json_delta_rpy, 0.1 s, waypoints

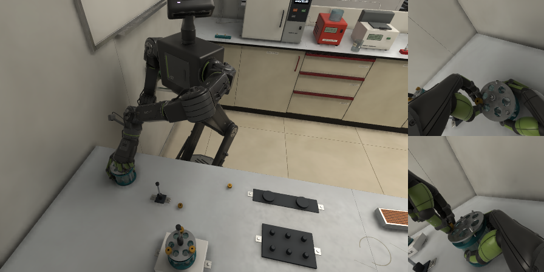R 515 86 36, 30 88 -37, 95 -27 14, 72, tips 16 9 124, 21 103 125, 4 90 126, -13 92 122, -27 93 108. L 508 124 101, 0 0 -100, -93 -37 0, 10, tips 16 -33 124, 24 -58 125, 6 -58 125, -10 -40 60, -21 -40 55. Base. Camera 726 740 824, -54 -49 -69, -68 73 1

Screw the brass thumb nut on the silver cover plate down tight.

{"right": {"position": {"x": -0.1, "y": 0.0, "z": -0.6}, "rotation": {"roll": -0.8, "pitch": 0.3, "yaw": 0.2}, "grip": 0.59, "thumb": {"thumb_x": -2.6, "thumb_y": 26.7, "thumb_z": -3.1}, "index": {"index_x": 1.7, "index_y": -11.2, "index_z": 3.2}, "middle": {"middle_x": -0.5, "middle_y": -7.9, "middle_z": -0.5}, "ring": {"ring_x": 0.2, "ring_y": -3.0, "ring_z": 0.4}, "little": {"little_x": 0.1, "little_y": 0.1, "little_z": 0.0}}, "left": {"position": {"x": 1.4, "y": -0.3, "z": 0.2}, "rotation": {"roll": 0.0, "pitch": -0.5, "yaw": -26.7}, "grip": 0.00, "thumb": {"thumb_x": -0.8, "thumb_y": -12.7, "thumb_z": -4.0}, "index": {"index_x": -1.6, "index_y": 4.5, "index_z": -1.9}, "middle": {"middle_x": -0.2, "middle_y": 5.4, "middle_z": -2.9}, "ring": {"ring_x": 0.0, "ring_y": -0.5, "ring_z": -2.6}, "little": {"little_x": 0.5, "little_y": 0.0, "little_z": 0.0}}, "base": {"forward": 0.0, "left": 0.1, "turn_left": 0.0}}
